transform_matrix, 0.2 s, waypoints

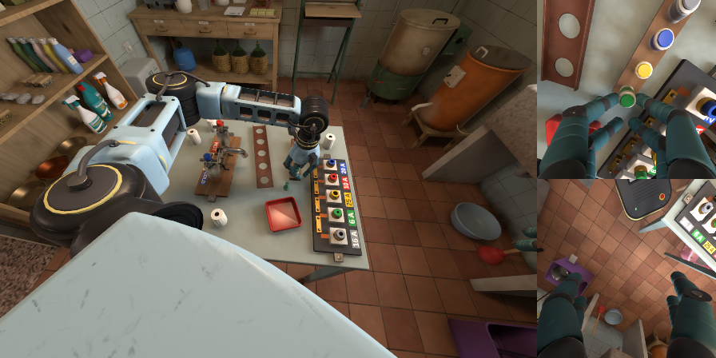R 388 -321 254, 0 0 -100, 38 93 0, 112, tips 19 -66 131, 19 66 131, -19 66 131, -19 -66 131. L 454 153 59, 0 0 -100, 86 -50 0, 17, tips 18 17 131, 19 -16 131, -19 -12 130, -19 10 130. Base. Head 35 57. Camera 111 39 547, 44 31 -84, 57 -82 0
right matrix: -0.926 0.377 -0.001 0.388 0.377 0.926 -0.001 -0.321 0.001 -0.002 -1.000 0.254; gripper: 0.112; thumb: 0.019 -0.066 0.131; index: 0.019 0.066 0.131; middle: -0.019 0.066 0.131; ring: -0.019 -0.066 0.131
left matrix: 0.503 0.864 0.002 0.454 0.864 -0.503 -0.003 0.153 -0.002 0.003 -1.000 0.059; gripper: 0.017; thumb: 0.018 0.017 0.131; index: 0.019 -0.016 0.131; middle: -0.019 -0.012 0.130; ring: -0.019 0.010 0.130
base: 0.000 0.000 0.000
head: 0.610 0.995

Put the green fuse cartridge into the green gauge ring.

right matrix: -0.926 0.377 -0.002 0.388 0.377 0.926 -0.001 -0.322 0.001 -0.002 -1.000 0.254
left matrix: 0.503 0.865 0.001 0.454 0.865 -0.503 -0.003 0.153 -0.002 0.002 -1.000 0.077; gripper: 0.003; thumb: 0.018 0.013 0.130; index: 0.019 -0.008 0.129; middle: -0.019 -0.011 0.129; ring: -0.019 0.008 0.129
